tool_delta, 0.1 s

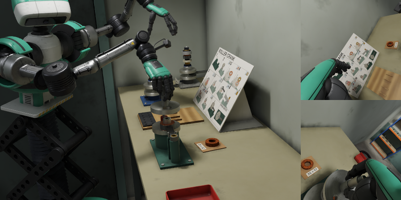R 15 440 1328, 1 100 0, 53 -1 -85, 16, tips 15 31 124, 25 61 125, 5 62 125, -10 43 56, -22 42 51. L 25 276 1742, 0 100 -1, -92 0 39, 96, tips 15 12 123, 21 -106 124, 4 -106 125, -13 -107 122, -28 -104 102. Base. Camera 660, -3 32 95, 100 8 0

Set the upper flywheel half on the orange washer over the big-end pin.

R513477499501500506485t503529488i496484493m500485492r499500500l500500500 L500502499500500500500 B500500500
